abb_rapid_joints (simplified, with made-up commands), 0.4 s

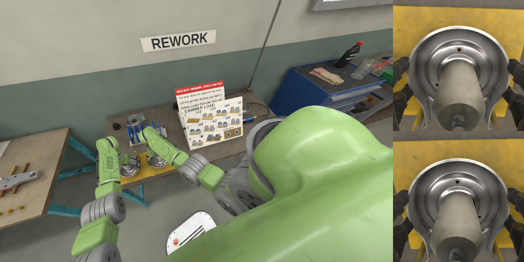R joints -15 8 43 36 147 107 88, 543 -69 52, -2 1 -100, 29 96 0, 108, tips 19 -63 147, 18 62 147, -18 63 147, -18 -64 147. L joints -10 27 20 41 146 106 49, 600 111 54, -1 0 -100, 29 96 0, 109, tips 19 63 147, 18 -62 147, -18 -63 147, -18 63 147. Torso joints 833. Base. Camera 97 -43 851, 49 -35 -80, -57 -82 0
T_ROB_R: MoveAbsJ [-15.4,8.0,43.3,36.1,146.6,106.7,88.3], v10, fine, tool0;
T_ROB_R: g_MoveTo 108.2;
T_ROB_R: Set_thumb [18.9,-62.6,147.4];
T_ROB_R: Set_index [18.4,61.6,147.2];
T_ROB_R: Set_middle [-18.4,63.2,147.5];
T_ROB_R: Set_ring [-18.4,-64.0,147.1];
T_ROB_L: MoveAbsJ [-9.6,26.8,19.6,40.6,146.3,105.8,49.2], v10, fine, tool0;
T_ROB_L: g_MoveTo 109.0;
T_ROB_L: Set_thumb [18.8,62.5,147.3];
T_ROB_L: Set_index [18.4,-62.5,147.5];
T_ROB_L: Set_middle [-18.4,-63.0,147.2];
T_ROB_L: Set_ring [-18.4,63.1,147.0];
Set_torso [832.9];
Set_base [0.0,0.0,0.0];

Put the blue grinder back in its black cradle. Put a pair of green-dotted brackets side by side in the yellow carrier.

T_ROB_R: MoveAbsJ [-15.4,8.8,40.6,36.1,148.2,103.4,89.9], v40, fine, tool0;
T_ROB_R: g_MoveTo 93.2;
T_ROB_R: Set_thumb [18.0,-44.5,149.4];
T_ROB_R: Set_index [19.4,30.7,148.2];
T_ROB_R: Set_middle [-16.4,32.2,149.5];
T_ROB_R: Set_ring [-17.4,-29.0,149.1];
T_ROB_L: MoveAbsJ [-9.5,28.1,16.8,39.5,148.4,101.8,51.0], v40, fine, tool0;
T_ROB_L: g_MoveTo 94.0;
T_ROB_L: Set_thumb [18.8,43.0,149.1];
T_ROB_L: Set_index [20.4,-31.5,149.5];
T_ROB_L: Set_middle [-16.4,-32.0,149.1];
T_ROB_L: Set_ring [-17.4,30.1,148.0];
Set_base [-0.1,0.0,0.0];
